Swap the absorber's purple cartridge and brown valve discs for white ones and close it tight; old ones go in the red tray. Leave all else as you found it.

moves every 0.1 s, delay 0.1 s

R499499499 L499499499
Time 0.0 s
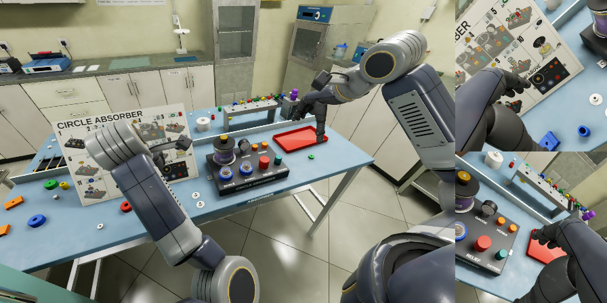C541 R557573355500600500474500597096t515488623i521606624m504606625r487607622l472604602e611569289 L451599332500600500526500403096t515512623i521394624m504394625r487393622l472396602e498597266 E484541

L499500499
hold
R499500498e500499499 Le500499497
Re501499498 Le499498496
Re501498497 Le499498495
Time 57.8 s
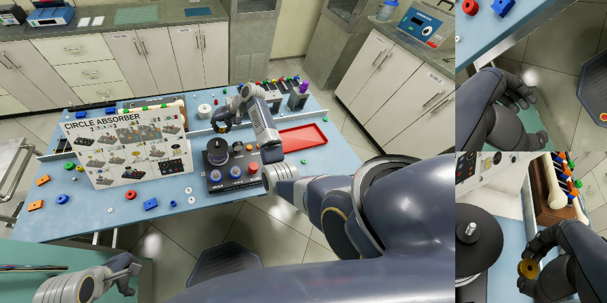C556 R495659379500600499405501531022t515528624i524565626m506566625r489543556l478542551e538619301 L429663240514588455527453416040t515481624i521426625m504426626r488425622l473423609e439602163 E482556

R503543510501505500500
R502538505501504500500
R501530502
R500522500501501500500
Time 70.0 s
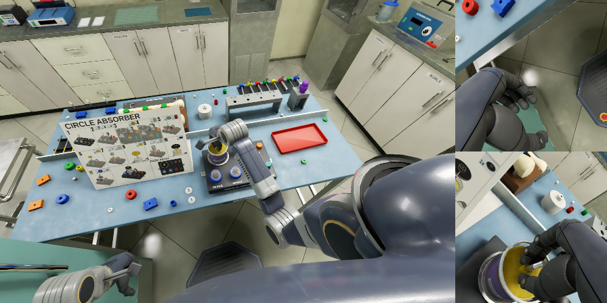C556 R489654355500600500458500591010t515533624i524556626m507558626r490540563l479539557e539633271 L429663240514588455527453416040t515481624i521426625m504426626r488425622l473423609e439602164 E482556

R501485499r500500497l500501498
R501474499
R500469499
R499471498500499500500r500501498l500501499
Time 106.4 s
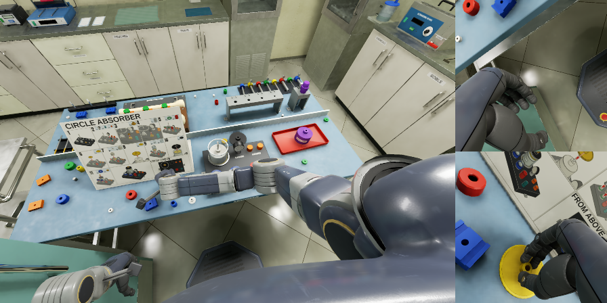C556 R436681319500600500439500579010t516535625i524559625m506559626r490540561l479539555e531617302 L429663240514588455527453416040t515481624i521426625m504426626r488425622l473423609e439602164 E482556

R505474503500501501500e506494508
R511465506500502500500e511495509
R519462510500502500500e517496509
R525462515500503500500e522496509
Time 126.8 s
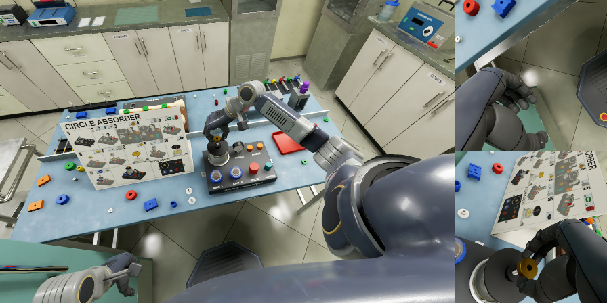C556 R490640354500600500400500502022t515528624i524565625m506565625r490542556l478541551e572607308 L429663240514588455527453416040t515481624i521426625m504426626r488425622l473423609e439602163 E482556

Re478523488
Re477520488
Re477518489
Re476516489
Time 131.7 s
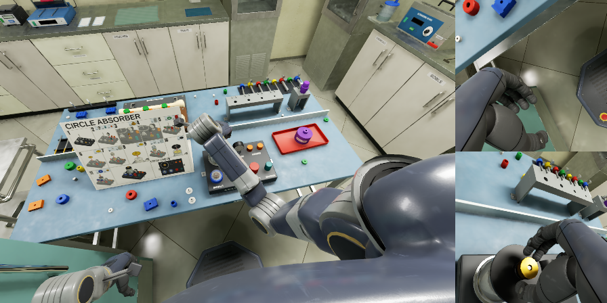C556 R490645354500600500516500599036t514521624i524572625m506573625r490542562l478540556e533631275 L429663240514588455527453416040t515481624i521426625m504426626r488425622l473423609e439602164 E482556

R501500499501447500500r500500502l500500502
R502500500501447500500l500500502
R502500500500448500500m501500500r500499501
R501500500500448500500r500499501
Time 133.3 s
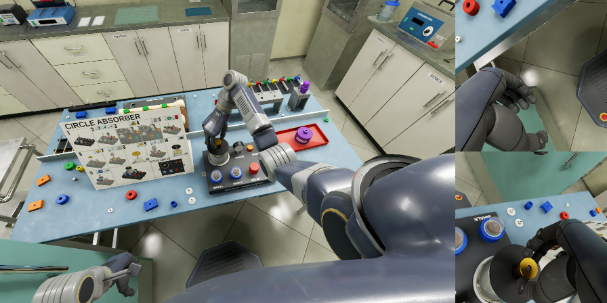C556 R490645354500600500431500427026t515526624i524567625m507567626r490540566l479539560e536612309 L429663240514588455527453416040t515481624i521426625m504426626r488425622l473423609e439602163 E482556

R500500499500542500500t500501500i500501501m500499500
R501500499500550500500t501508498i499499499m500496498l500500499
R501500499501552500500t502515496i499495498m500493497r500500497l500500497
R500500498501552500500t502518495i499492498m499490496l501500497
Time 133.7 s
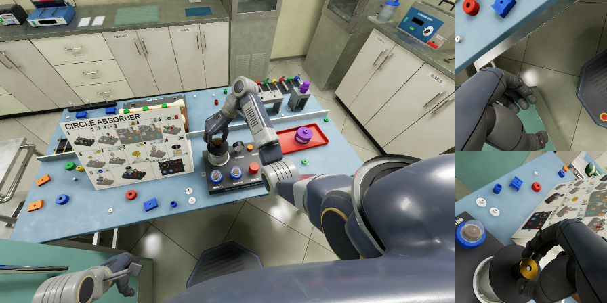C556 R490645354500600500402500481024t515527624i524566625m507566625r490540566l479539559e538624294 L429663240514588455527453416040t515481624i521426625m504426626r488425622l473423609e439602163 E482556

R500499498500552501500t502516496r500500497
R500499499500551501500r500500497l501501497
R500499499500551500500
R500499499500552500500r500500497l500500498
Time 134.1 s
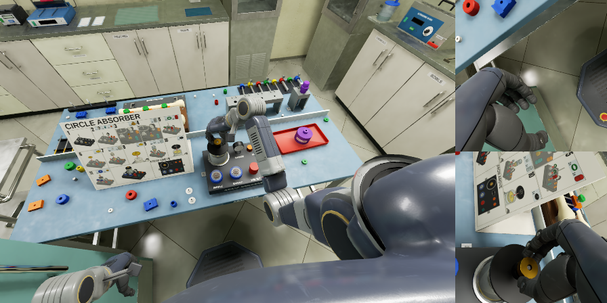C556 R490645354500600500417500555022t515528624i524565625m506565625r490540561l479539555e539631278 L429663240514588455527453416040t515481624i521426625m504426626r488425622l473423609e439602163 E482556

R499500499500552500500r500500497l500500498
R499500499500551500500
R499499499500551500500
R499500499500552500500r500501498l500501499
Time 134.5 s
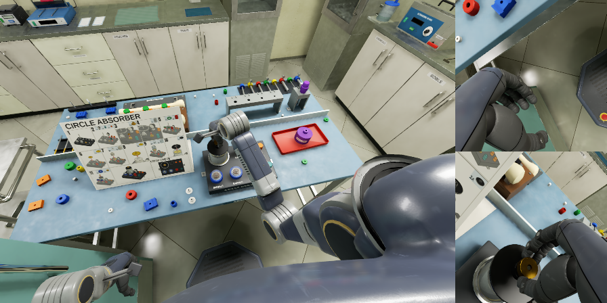C556 R490645354500600500479500598022t515528624i524565625m506565625r491540558l479540553e536632274 L429663240514588455527453416040t515481624i521426625m504426626r488425622l473423609e439602164 E482556

R499500499500552499500
R500499499500552499500
R500499500500553500500r499501499l500501499
R500499500499553500500
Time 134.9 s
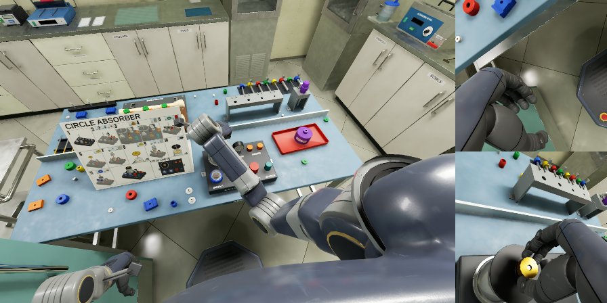C556 R490645354500600501554500584022t515528624i524565625m506565625r491541557l479541552e524627282 L429663240514588455527453416040t515481624i521426625m504426626r488425622l473423609e439602164 E482556

R500499500499549500500t502512497i499495499m500494498
R500499499499531499500t501504499i500498499m500498499r501500500
R500499499499512500500t500499500i500501500m500501500l500499501
R500499499499503500500t501498500i500502500m500502500
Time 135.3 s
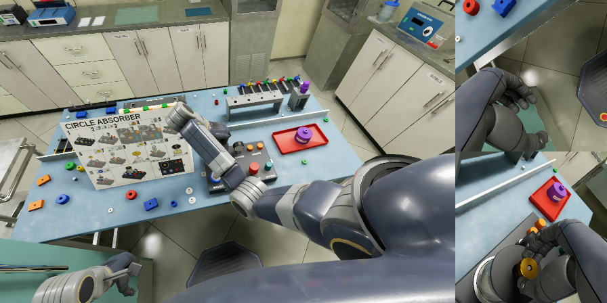C556 R490645354500600501591499542024t514527624i524566625m506566625r490541556l478541551e515620288 L429663240514588455527453416040t515481624i521426625m504426626r488425622l473423609e439602163 E482556

Rt501497500i500503500m500502500
R501500499500500500500t501496500i500504500m500503500
R501500499t500496500i500505500m500504500r499500503l501499503
Rt500497500r499499503l501499504
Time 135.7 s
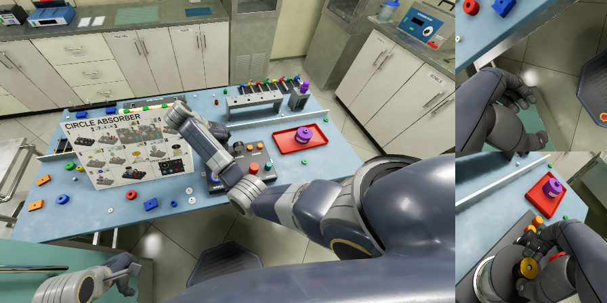C556 R490645354500600501592500540031t515523624i524570625m506569626r491541557l478540552e514620288 L429663240514588455527453416040t515481624i521426625m504426626r488425622l473423609e439602163 E482556

R501499499500496500500r499499507l500499502
R501499499500478500500l500500502
R502500499500459500500r500500504
R502500499500449500500r500500502l501500502
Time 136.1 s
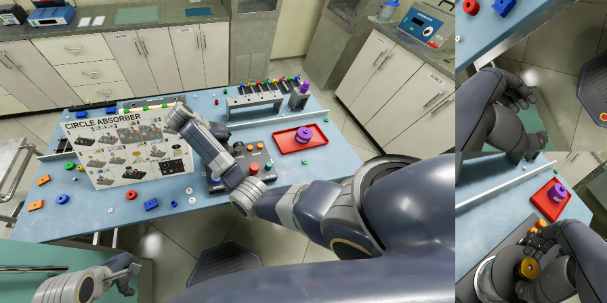C556 R490645354500600500580500560036t515521624i524573625m506572626r490540564l478539556e521624284 L429663240514588455527453416040t515481624i521426625m504426626r488425622l473423609e439602163 E482556

R502500499500447500500r500500502
R501500499500447500500i499500500l500500502
R501500499500448500500l500500502
R501499499500448500500
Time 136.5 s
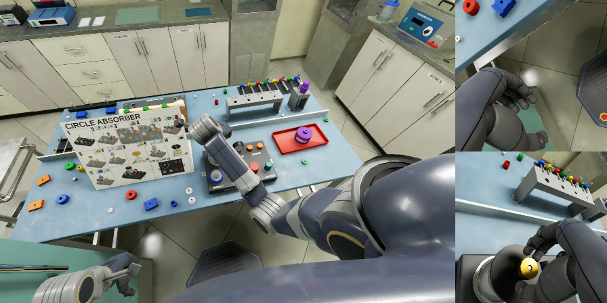C556 R489646354500600500514500599036t515521624i524573625m506572626r490540566l478539558e534631275 L429663240514588455527453416040t515481624i521426625m504426626r488425622l473423609e439602164 E482556

R501499499500448500500
R501500499500448500500
R502500500500447500500
R502500500500447500500
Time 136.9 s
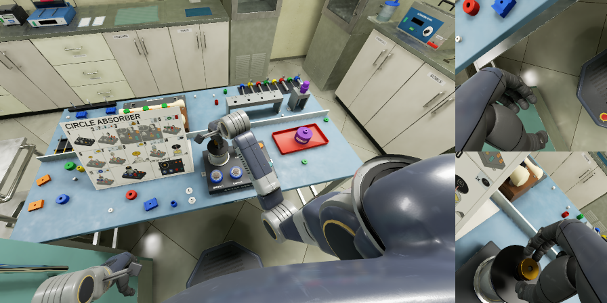C556 R490645354501600500440500580036t515521624i523573625m506572626r490540566l478539559e538631276 L429663240514588455527453416040t515481624i521426625m504426626r488425622l473423609e439602164 E482556

R501500500500447500500
R501499500500447500500
R501499499500447501500
R501499499500447501500
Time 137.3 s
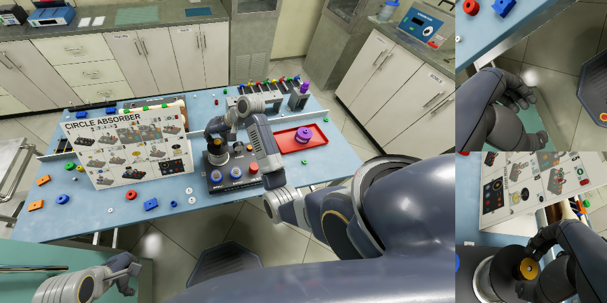C556 R490645354501600501401501513036t515521624i523573625m506572626r490540566l478539559e539625291 L429663240514588455527453416040t515481624i521426625m504426626r488425622l473423609e439602163 E482556

R501499499500447500500
R501499500500448500500
R500499499500452500500t500504500i500496500m500495500
R500499499500471500500t500505500
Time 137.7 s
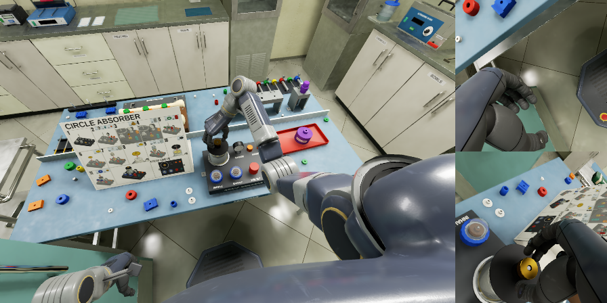C556 R490645354500600500421500439036t515521624i523573625m506572626r490540566l478539559e536613308 L429663240514588455527453416040t515481624i521426625m504426626r488425622l473423609e439602163 E482556

Ri500495500m501494500
R501500499500501500500t500504500i500495500m501494500
R502500499500506500500t500499500i500495500m500494500
R501500499500525500500i500495500m500499499
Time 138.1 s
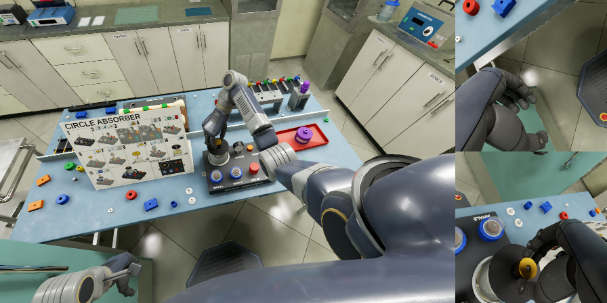C556 R490645354500600500431500428026t514525624i523566625m507565626r490540566l478539559e536612309 L429663240514588455527453416040t515481624i521426625m504426626r488425622l473423609e439602163 E482556

R501500499500545500500t501505499i500499499m500497498
R502500499500554500500t502513497i500497498m500494497r500500498l501500498
R502500499500555500500t502519495i499495498m499491497r500500497
R501499499500555500500i499493499r500500497l501500497
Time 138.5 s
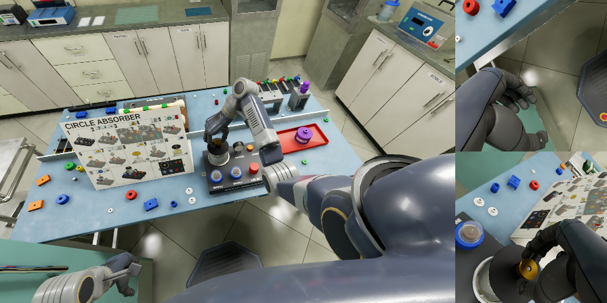C556 R490646354500600500401500485023t515527624i524565625m507565625r490540565l479539558e539624293 L429663240514588455527453416040t515481624i521426625m504426626r488425622l473423609e439602163 E482556

R500499498500555500500i499493498m499490496r500500497
R500500498501555500500t502515496r500500497l501500498
R500500498500554500500r500500497l500500498
R500499499500554500500r500500497l500500498
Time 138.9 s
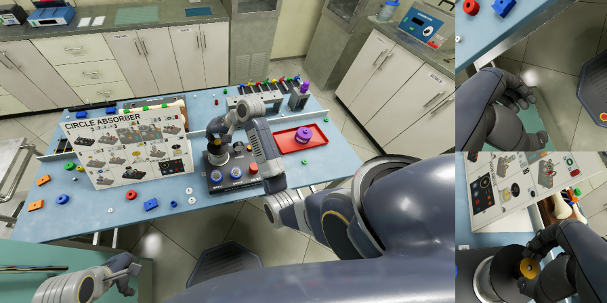C556 R490646354500600500422500563022t514528624i524565625m506565625r490540561l479539555e539631277 L429663240514588455527453416040t515481624i521426625m504426626r488425622l473423609e439602163 E482556

R499500499500555500500
R499500498500555500500r500501497l500501498
R499499499500555499500
R499500499500555499500
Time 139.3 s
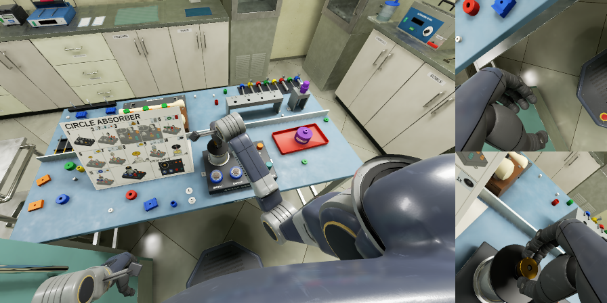C556 R490646354499600500492500600022t515528624i524565625m506564625r490540558l479540553e535631275 L429663240514588455527453416040t515481624i521426625m504426626r488425622l473423609e439602164 E482556

R499499499500555499500m500491497r500501499l500501499
R499499499500555499500
R499499499500552499500t501512497i499495499m500493498
R499499499499534500500t500504499i500498500m500498499
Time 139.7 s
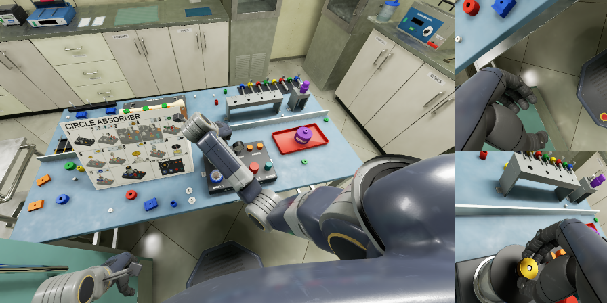C556 R490646354500600501568500574022t514528624i524565625m506565625r490541557l478541552e521625284 L429663240514588455527453416040t515481624i521426625m504426626r488425622l473423609e439602164 E482556

R500499499499514500500t500499500i500501500m500501500r500499500l500499501
Rt501498500i500502500m500501500
R500499499499498500500t501497500i500504500m500502500
R500500499499479500500t501496500i500504500m500504499
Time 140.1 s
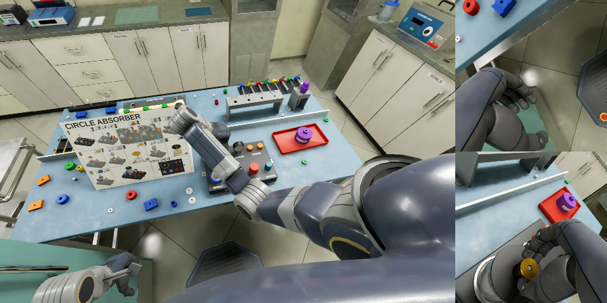C556 R490646354500600501582500558027t514525624i524567625m506567626r490540557l478540552e519623286 L429663240514588455527453416040t515481624i521426625m504426626r488425622l473423609e439602163 E482556

R500500499500459500500i500504500m500506499r500500502l500500502
R502500498500450500500m500506499r500501505l501500503
R502499498500448500500i500502500m500502500r500500505
R501499499501447500500t500499500l500500502
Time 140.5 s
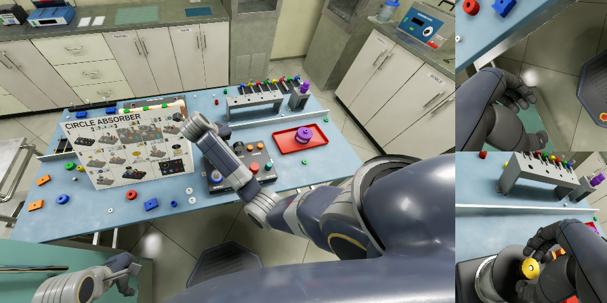C556 R490646354500600499535501594035t515522624i524571625m506574625r490541560l478540555e531630278 L429663240514588455527453416040t515481624i521426625m504426626r488425622l473423609e439602164 E482556

R501500499501448500500r500500502l500500502
R502500499500448500500r500500502
R502500500500448500500l500500502
R501500500500448500500r500500502
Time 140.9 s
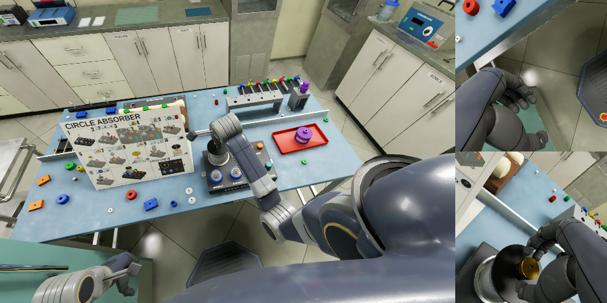C556 R490645354500600500458500591036t515521624i524572625m506573625r491540564l478540557e538632274 L429663240514588455527453416040t515481624i521426625m504426626r488425622l473423609e439602164 E482556

R501500500500448500500r500500502
R501499500500447501500l501499502
R501499499500447501500
R501499499500447500500
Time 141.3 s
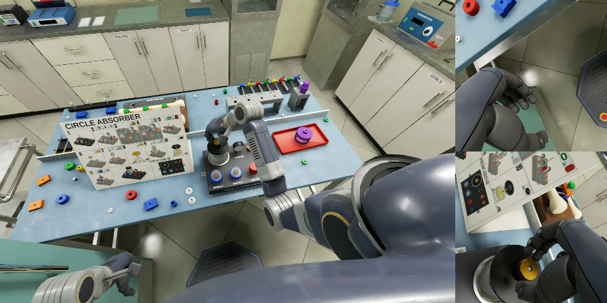C556 R490646354500600500406500535036t515521624i524572625m506573625r491540566l479539559e539628286 L429663240514588455527453416040t515481624i521426625m504426626r488425622l473423609e439602164 E482556

R501500499500447500500
R501499499500448500500
R501499499500452500500t500503500i500497500m501497500
R501499500500471500500t500504500i500496500m501496500
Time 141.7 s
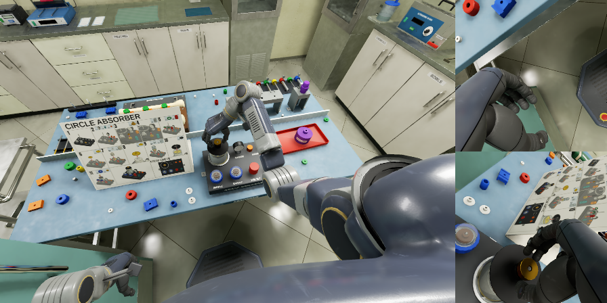C556 R490646354500600500409500459036t514521624i524572625m506573625r491540566l479539560e538617304 L429663240514588455527453416040t515481624i521426625m504426626r488425622l473423609e439602163 E482556

Ri500496500m500496500
Rt500503500i500496500m500496500
Rt500503500i500496500m500496500
Ri500496500m500496500
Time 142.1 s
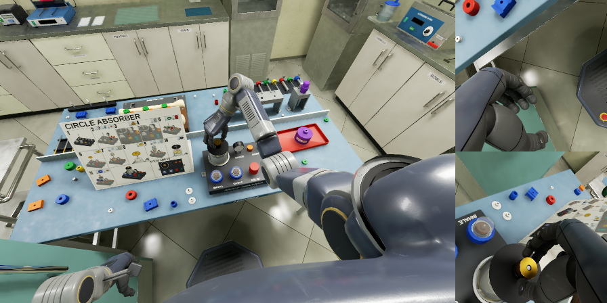C556 R490646354500600500417500444027t515526624i524567625m506567625r491540566l479539560e538615305 L429663240514588455527453416040t515481624i521426625m504426626r488425622l473423609e439602163 E482556

Rt501498500i499501500m500498500
Rt501505499i499498499m500498499l500500499
Rt501512497i499495498m500496498r499500497l500500497
R501500499500512500500t502517496i499492498m499493497
R500500499500532500500r500500497l501500497
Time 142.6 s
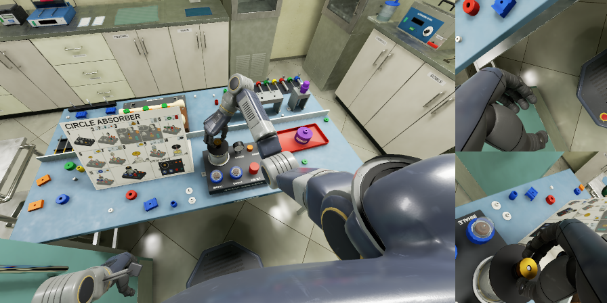C556 R490646354500600500416500446024t515527624i524566625m506565625r490540564l479539558e538617304 L429663240514588455527453416040t515481624i521426625m504426626r488425622l473423609e439602163 E482556

R500499498500546500500i499492498r500500497
R500499498500551500500t501515496l501501498
R500500498501551500500r500500497l500500498
R500500498501551500500l500500498
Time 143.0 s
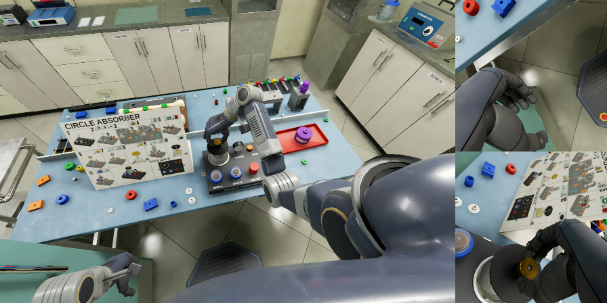C556 R490646354500600500401500511022t514528624i524565625m506565624r490540561l479540555e539627288 L429663240514588455527453416040t515481624i521426625m504426626r488425622l473423609e439602163 E482556

R500500499500551500500r500501497l500500498
R500500499500551500500
R500500499500551500500
R500500499500551500500t503515496m500493498r500501498l500501499
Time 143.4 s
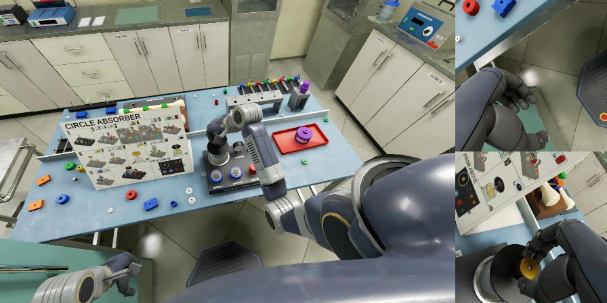C556 R490646354500600499436500577022t514528624i524565625m506565624r490541558l479540553e539632275 L429663240514588455527453416040t515481624i521426625m504426626r488425622l473423609e439602164 E482556

R499500499501552500500
R499500499501552499500
R499500499500551499500r499501499l500501499
R500500499500551499500
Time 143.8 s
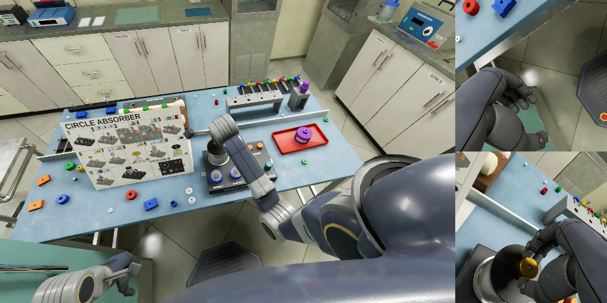C556 R490646354499600500508500600022t514528624i524565625m506565625r490542556l478541552e533630277 L429663240514588455527453416040t515481624i521426625m504426626r488425622l473423609e439602164 E482556

R500500499500552499500
R500500499499552500500
R500499499499540500500t502508498i499496499m500496499
R500499499499521499500t500501500i500500501m500499500
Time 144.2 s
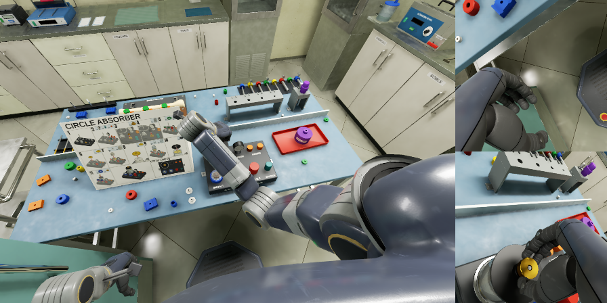C556 R490646354499600501574500567022t514528624i524565625m506565625r490542556l478542551e520624285 L429663240514588455527453416040t515481624i521426625m504426626r488425622l473423609e439602164 E482556

R500499499500507499500t500498500i500501500m500501500
R500499499500503500500t500497500i500503500m500503500
R500500499499490500500t500497500i500504500m500504500
R500500499499468500500t500497500i500504500
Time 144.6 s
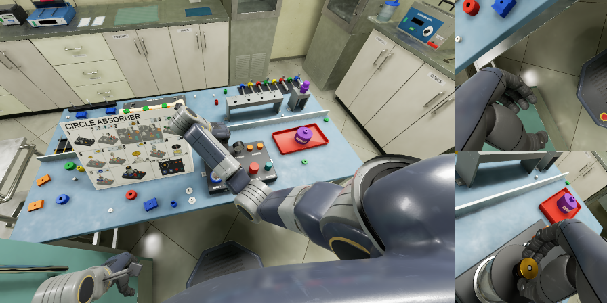C556 R490646354499600501581500559028t514525624i524568625m506568625r490542556l478542551e520624285 L429663240514588455527453416040t515481624i521426625m504426626r488425622l473423609e439602163 E482556

R501500499500453500500m500502500
R502500498500449500500m500502500r500500501l500500501
R502499498501448500500t501499500i500501500r501498503
R502499499501448500500t501499500r500498506l501498505
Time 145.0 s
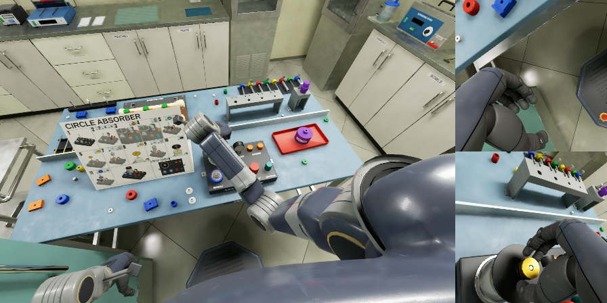C556 R489646354500600499525501597033t514523624i524571625m506571625r490542557l478542551e533631276 L429663240514588455527453416040t515481624i521426625m504426626r488425622l473423609e439602164 E482556

R501500500500448500500i500501500m501501500r500499504l501499503
R501500500500448500500r500500503l501499505
R501499500500448500500r500500502l500499504
R502500499500448500500t501499501r500500502l500499504
